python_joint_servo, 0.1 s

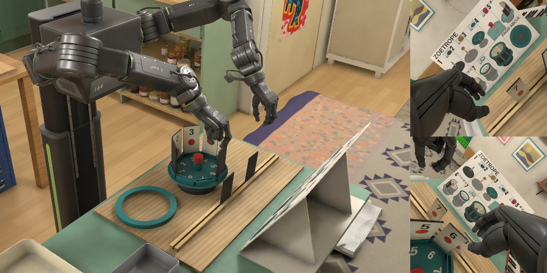R joints 119 21 -123 108 64 -51 87, 545 -13 199, 8 1 -100, 97 23 8, 19, tips 12 24 105, 20 55 106, 6 55 106, -8 34 51, -18 33 46. L joints 116 45 -121 105 72 -52 61, 578 177 197, -1 0 -100, -99 13 1, 18, tips 12 -24 105, 20 -54 106, 5 -55 106, -8 -34 55, -18 -33 50. Torso joints 759. Base. Camera 1185 -995 943, -48 70 -53, 81 59 4
right.servo_j([2.083, 0.371, -2.145, 1.884, 1.112, -0.889, 1.524])
right.gripper.move(0.019)
right.move_thumb(0.012, 0.024, 0.105)
right.move_index(0.020, 0.055, 0.106)
right.move_middle(0.006, 0.055, 0.106)
right.move_ring(-0.008, 0.034, 0.051)
right.move_little(-0.018, 0.033, 0.046)
left.servo_j([2.018, 0.782, -2.107, 1.828, 1.254, -0.902, 1.067])
left.gripper.move(0.018)
left.move_thumb(0.012, -0.024, 0.105)
left.move_index(0.020, -0.054, 0.106)
left.move_middle(0.005, -0.055, 0.106)
left.move_ring(-0.008, -0.034, 0.055)
left.move_little(-0.018, -0.033, 0.050)
torso.move(0.759)
base.move(0.000, 0.000, 0.000)

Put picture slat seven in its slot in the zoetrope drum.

right.servo_j([2.129, 0.594, -2.211, 1.941, 1.173, -0.820, 1.308])
right.move_thumb(0.012, 0.023, 0.105)
right.move_ring(-0.008, 0.034, 0.055)
right.move_little(-0.017, 0.033, 0.049)
left.servo_j([1.943, 0.573, -2.089, 1.736, 1.170, -0.965, 1.337])
left.move_little(-0.017, -0.033, 0.050)
